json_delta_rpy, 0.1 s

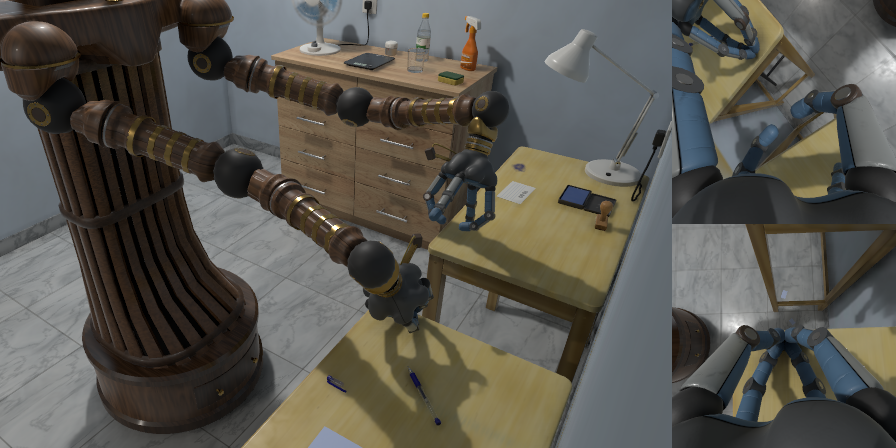R 905 -29 25, 2 61 -79, 69 -58 -43, 5, tips 0 -10 178, 11 2 179, -1 14 178, -13 0 178. L 901 170 129, 0 -53 -85, -100 0 0, 32, tips 0 26 163, 143 0 160, 0 -26 163, -146 0 157. Camera 1252 -838 794, -47 70 -54, 83 56 0

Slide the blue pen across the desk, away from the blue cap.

{"right": {"position": {"x": 0.3, "y": 0.4, "z": -1.6}, "rotation": {"roll": 0.0, "pitch": 0.0, "yaw": 0.3}, "grip": 0.00}}
